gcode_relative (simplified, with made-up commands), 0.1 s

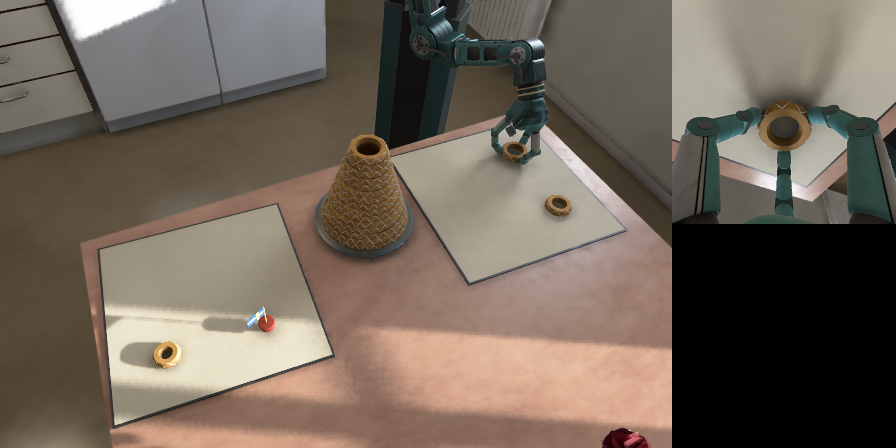R 224 394 27, 0 0 -100, -67 -74 0, 62, tips 0 -38 152, 34 20 152, -35 20 152. Base. Camera 1315 456 948, -56 -29 -78, -47 88 0

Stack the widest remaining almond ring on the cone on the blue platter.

G91 G1 X10.1 Y-6.6 Z11.5 A-0.1 B-0.1 C-1.6 S46.8
